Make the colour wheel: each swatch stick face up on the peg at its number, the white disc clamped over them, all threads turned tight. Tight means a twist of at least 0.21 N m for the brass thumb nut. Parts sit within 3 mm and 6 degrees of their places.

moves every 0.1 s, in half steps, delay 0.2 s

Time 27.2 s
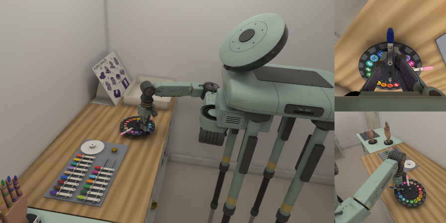C531 R483703545497600503425500433011e572651565

hold
R499504498
R499508498
R499508498
R500506500
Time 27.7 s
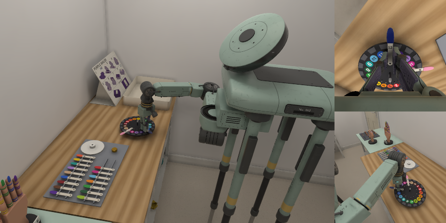C531 R483704545497600503425500433011e572651565

R500504500
hold
hold
R500502500500500500505
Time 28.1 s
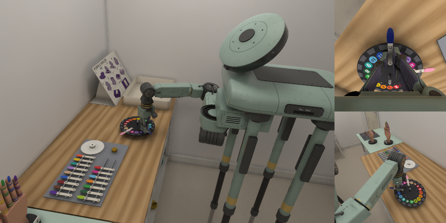C531 R483705544497600503425500433011e572652565

hold
hold
hold
hold
hold
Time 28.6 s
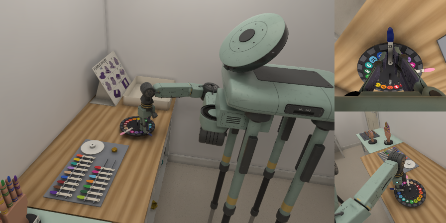C531 R483705544497600503425500433016e572652565

R499494498
R499484498
R496466491500508500500
R489454481500518500500
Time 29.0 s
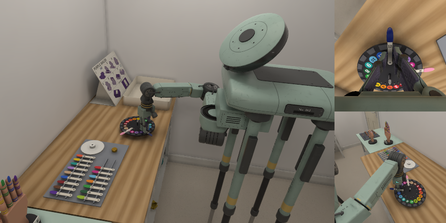C531 R482704544497600503425500433017e571652565

R478454459503538501500
R467462436503558501500
R457476418503574501500
R453490411503582501500
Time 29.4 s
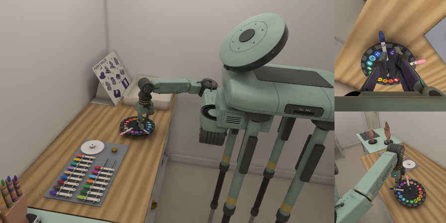C531 R479696538498600505414500449017e567646564

R452498407503586501500
R452500407503588501500
R451500405503590501500
R450500403503590501500
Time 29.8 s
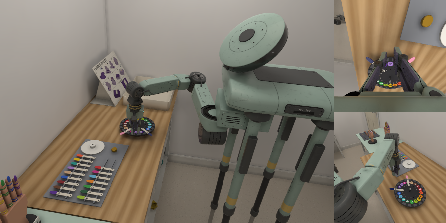C531 R470693519501600508400501505017e549637562

R449500405503588501500
R451500405503588501500e405478450
R451500405502590499500e404506453
R450502403502590499500e409512450
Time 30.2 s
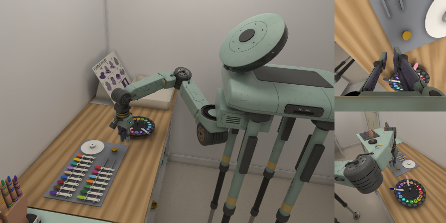C531 R460693500507599508422500563017e528629553

R451508405501588497500
R452512407501586497500
R459528420499574498500
R466544434500562500500
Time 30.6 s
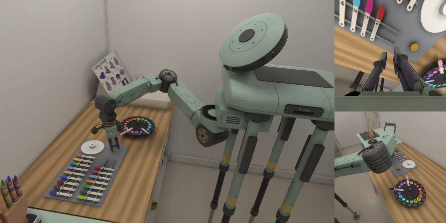C531 R450694480513599503475500597017e509629542

R477552458500542500500
R489550481500520500500
R497538492498508501500
R500522500
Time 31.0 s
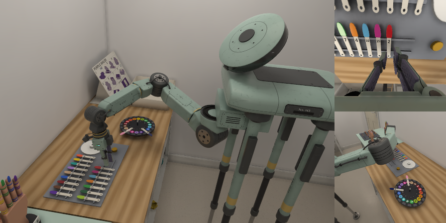C531 R444702468514599499511499599017e498630533

hold
R501502502
R500500500
hold
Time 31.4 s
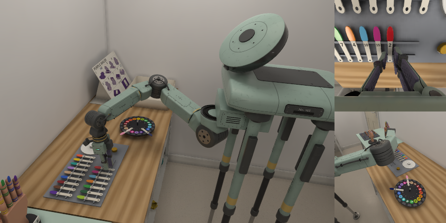C531 R443707467514599498515500599017e497633533

R500502500
R498510501
R497518499
R497518499
R500512500
hold
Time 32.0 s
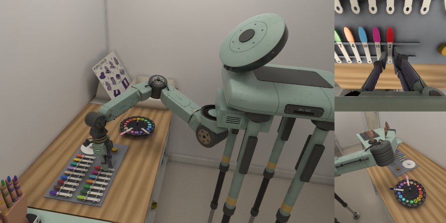C531 R443709467514599498515500599017e497634533

hold
R500502500500500500493
hold
hold
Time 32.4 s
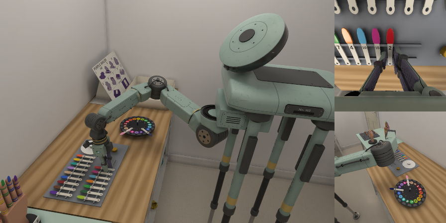C531 R443710467514599498515500599017e496635533

hold
hold
hold
R501492497
R501478502
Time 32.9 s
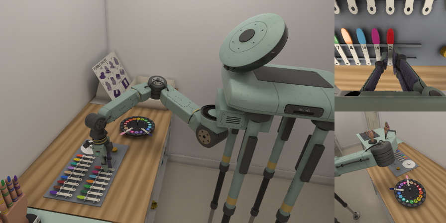C531 R443710467514599498514500599012e496635533

R502456513500502500500
R502440532501504502500
R505436566501506502500
R510442599499508503500e562500557
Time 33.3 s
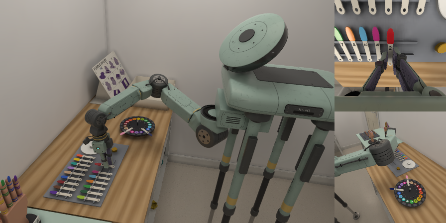C531 R443704469514599498515500599012e498632533

R515460627499512503500e575518570
R515480641501514502500e581514564
R515494649502516503500e581506554
R516498650502516503500
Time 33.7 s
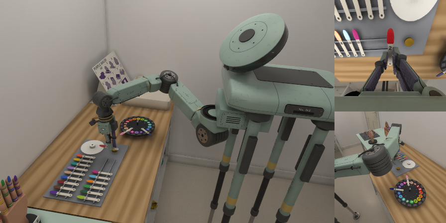C531 R446694491511599497522500597012e510631544

R517500652502514503500
R517502652502514503500
R516502650502514503500
R514500651502516503500
